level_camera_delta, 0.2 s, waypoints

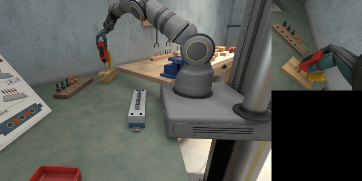R -210 82 897, 4 100 4, -98 3 19, 37, tips 15 18 108, 21 67 108, 2 68 111. Base. Camera 1167, -2 39 92, 100 4 0

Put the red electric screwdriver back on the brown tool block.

R500536500499500500485t503525495i499489499m500488498 B501500500
